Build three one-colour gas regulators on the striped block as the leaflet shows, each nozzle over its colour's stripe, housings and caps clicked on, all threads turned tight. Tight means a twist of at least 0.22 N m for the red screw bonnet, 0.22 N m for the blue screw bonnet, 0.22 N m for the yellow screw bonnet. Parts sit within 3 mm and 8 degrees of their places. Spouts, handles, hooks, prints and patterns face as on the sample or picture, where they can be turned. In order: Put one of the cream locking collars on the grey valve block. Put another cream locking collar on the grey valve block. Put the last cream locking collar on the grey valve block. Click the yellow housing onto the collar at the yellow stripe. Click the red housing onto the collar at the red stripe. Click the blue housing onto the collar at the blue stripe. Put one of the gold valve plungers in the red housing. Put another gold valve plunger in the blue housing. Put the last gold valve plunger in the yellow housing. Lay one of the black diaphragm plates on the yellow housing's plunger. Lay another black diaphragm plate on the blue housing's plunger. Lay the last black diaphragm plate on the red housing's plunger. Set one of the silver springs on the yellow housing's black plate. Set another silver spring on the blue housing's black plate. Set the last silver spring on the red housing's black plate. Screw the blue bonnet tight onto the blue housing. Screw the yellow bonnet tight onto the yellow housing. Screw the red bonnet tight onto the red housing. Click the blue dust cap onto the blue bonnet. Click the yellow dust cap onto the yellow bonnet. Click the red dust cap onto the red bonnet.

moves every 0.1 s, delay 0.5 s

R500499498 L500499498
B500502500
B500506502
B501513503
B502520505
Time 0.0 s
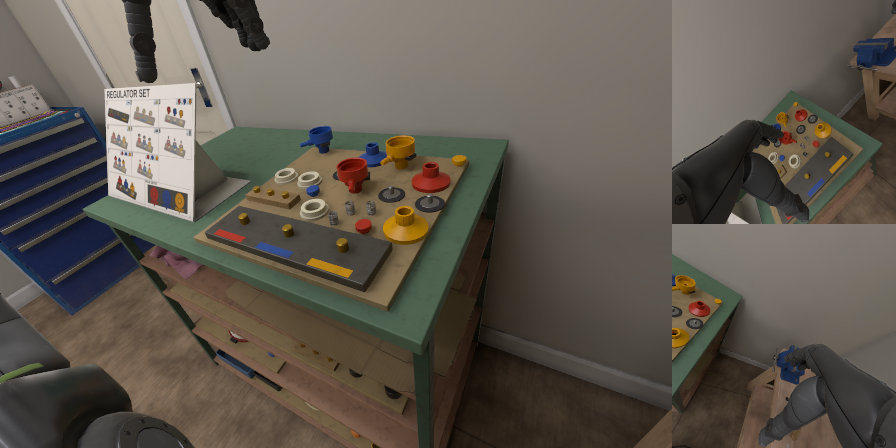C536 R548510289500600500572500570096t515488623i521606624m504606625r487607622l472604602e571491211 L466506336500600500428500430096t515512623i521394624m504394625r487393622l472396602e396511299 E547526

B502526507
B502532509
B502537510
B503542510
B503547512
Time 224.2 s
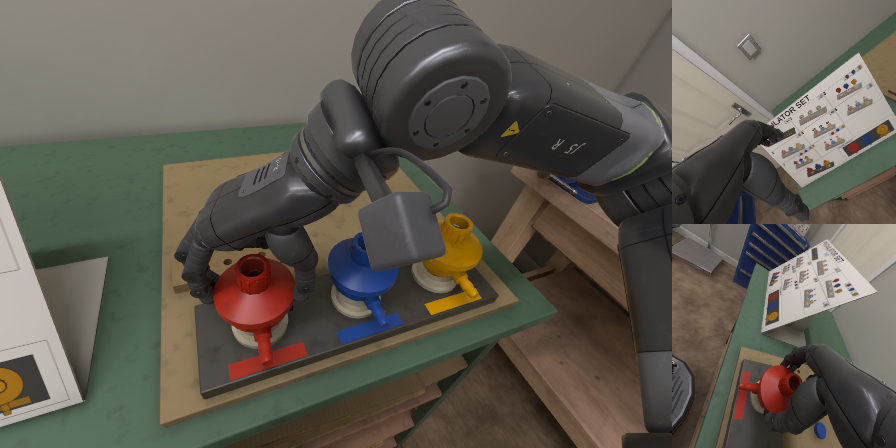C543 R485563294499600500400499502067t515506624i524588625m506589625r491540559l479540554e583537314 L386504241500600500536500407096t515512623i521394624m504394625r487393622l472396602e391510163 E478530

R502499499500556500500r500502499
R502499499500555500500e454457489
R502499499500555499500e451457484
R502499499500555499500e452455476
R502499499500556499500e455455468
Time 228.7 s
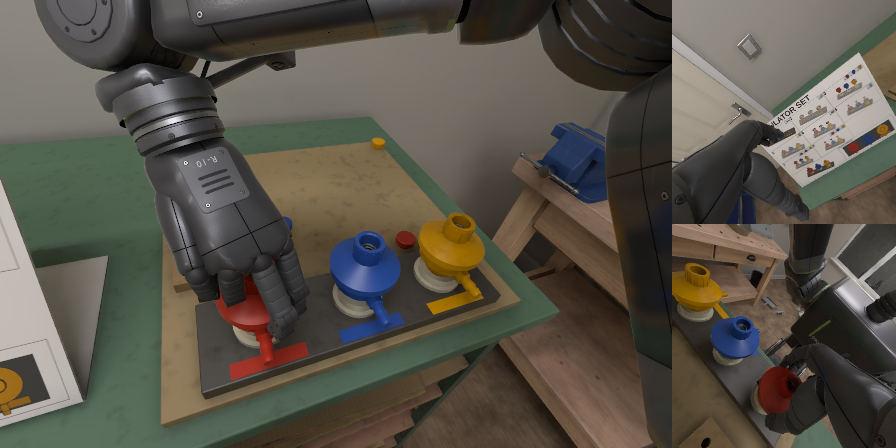C543 R486563295502600502563500422067t514505624i525586626m507588625r490543556l478541551e540499298 L386504241500600500536500407096t515512623i521394624m504394625r487393622l472396602e392509163 E478530

R501499499500500500500
Rt514536494
hold
hold
R502499500500500500500
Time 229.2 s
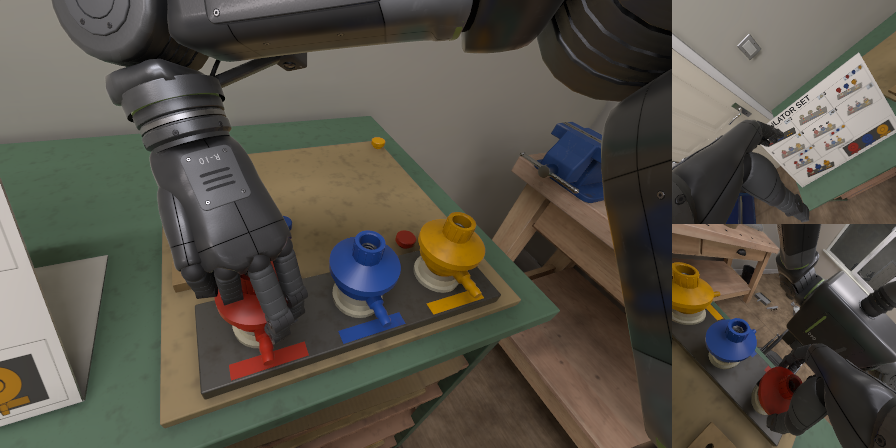C543 R486563294502600502558500419067t512505624i525586626m507588625r490543556l478541551e541500300 L386503241500600500536500407096t515512623i521394624m504394625r487393622l472396602e392509162 E478530

hold
hold
R502499499
Rt510525498i498490500m499489499
R501499499499500503500t503507500i499497500m500497500
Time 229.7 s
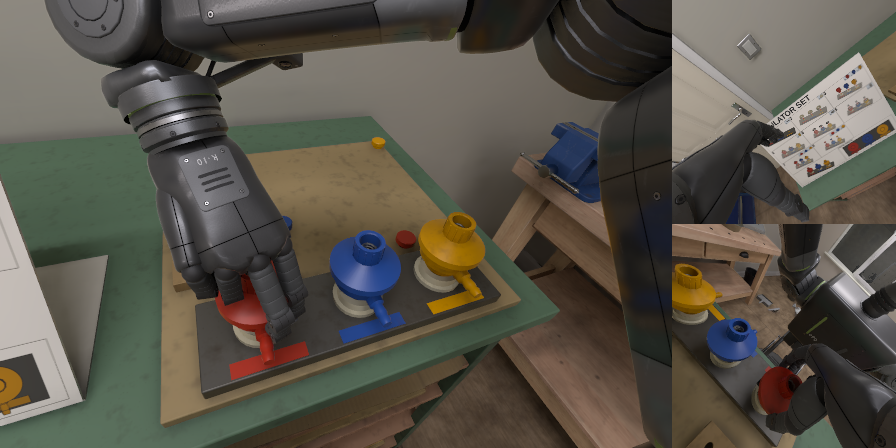C543 R486563295503600502560500420066t513505624i524586625m506588625r490543556l478541551e541501300 L386504241500600500536500407096t515512623i521394624m504394625r487393622l472396602e392509162 E478530

R501499498499497503500t500499500i500501500m500501500
R501499498499497502500t500499500i500501500m500501500
R500499499499499501500t500499500i500502500m500502500
R500499499t500499500i500503500m500503500
Rt501495500i500506500m500506500r500499502l500499502
Rt501493500i500508500m500507500r500498504
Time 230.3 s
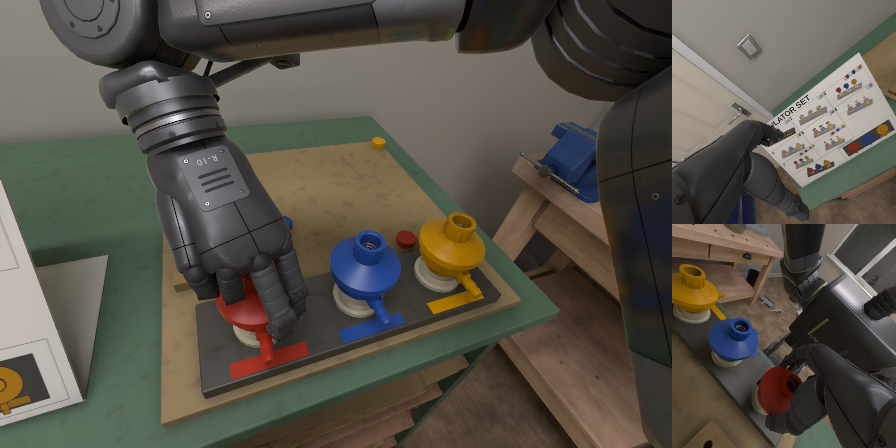C543 R486563295502600502562500422068t513504624i524587626m506588625r490543556l478541551e541501300 L386504241500600500536500407096t515512623i521394624m504394625r487393622l472396602e392509163 E478530

R502497500500495501500t502496500m500505500r500497505l500498505
R502489500500473501500r500499506l500499503
R501480499501452501500e485494491
R500474499501441500500t500501500r500500504l501500502e485479476
R501472501501443500500t500505500i499497500m500497500r500500503l501500504e493469465
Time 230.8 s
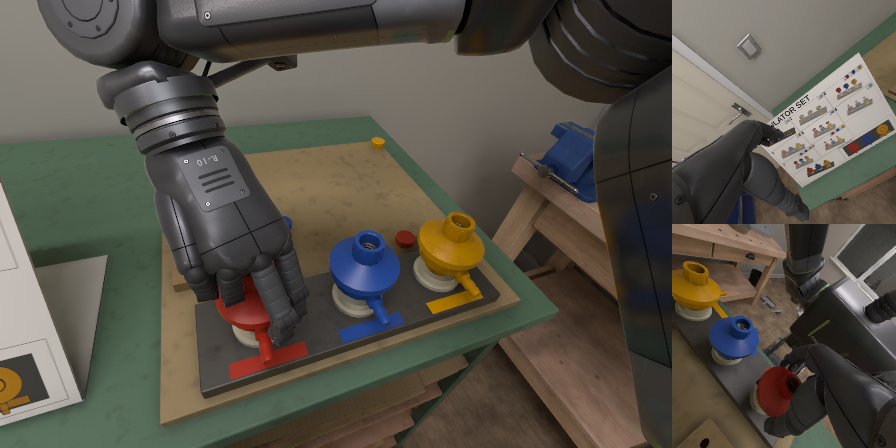C543 R486563294501600501564500423079t513499624i524592626m506593625r490542557l478541552e540501300 L386504241500600500536500407096t515512623i521394624m504394625r487393622l472396602e392509163 E478530

R502478511500463500500t500510500i499492500m500491500e498474471
R503488524500483500500t500513500i500489500m500488500l500500502e499488485
R503505538500493500500t500513500i500489500m500488500e497504504
R502520546499495500500t500512500i500489500m500488500e496516517
R501526549499496500500t500501500i500498500m500497500
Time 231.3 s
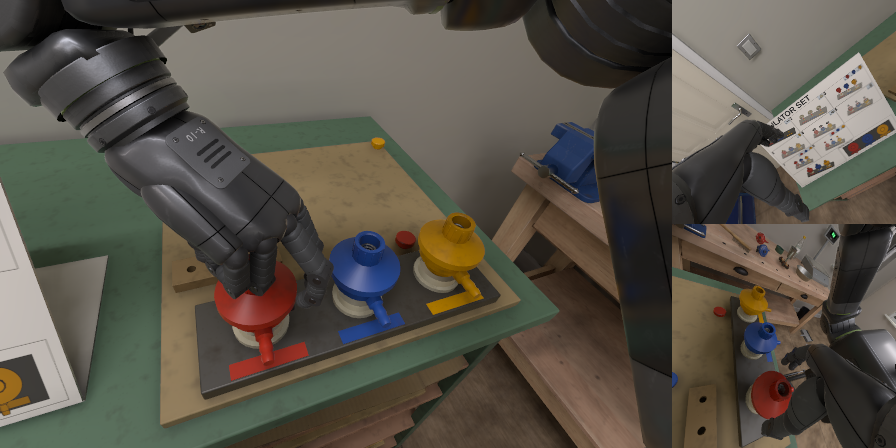C543 R486555294499600502598501478085t515497624i524597626m506597625r490540564l478539557e537498296 L386504241500600500536500407096t515512623i521394624m504394625r487393622l472396602e392509163 E478530

R501528549500496500500t500508499i500497499m500496499r500500499l500500499
R502529547500495500500t500501500i500497500m500497500r500499500l501500500
R502528543500495500500t500504500i500495500m500495500
R502526533500496500500t500502500i500498500m500499500
R501521520t501515498i499493499m500494498r500501498l500500499
